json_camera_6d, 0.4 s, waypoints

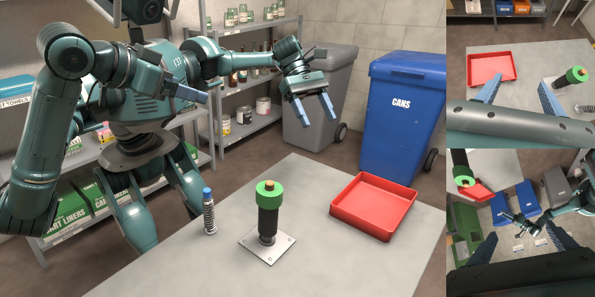R -72 -112 538, 67 9 74, -64 -43 63, 90. L 236 -72 707, 32 91 -25, -92 23 -31, 68. Base. Camera 537, -4 -87 -50
{"right": {"position": [-0.072, -0.112, 0.538], "rotation": [-0.376, 0.899, 0.224, -0.644, -0.428, 0.634], "gripper": 0.090}, "left": {"position": [0.236, -0.072, 0.707], "rotation": [0.221, -0.332, -0.917, -0.923, 0.233, -0.307], "gripper": 0.068}, "base": [0.000, 0.000, 0.000]}

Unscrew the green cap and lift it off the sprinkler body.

{"right": {"position": [-0.028, -0.106, 0.524], "rotation": [-0.714, 0.692, 0.105, -0.431, -0.553, 0.713], "gripper": 0.090}, "left": {"position": [0.237, -0.073, 0.707], "rotation": [0.221, -0.332, -0.917, -0.923, 0.233, -0.307], "gripper": 0.060}, "base": [0.000, 0.000, 0.000]}
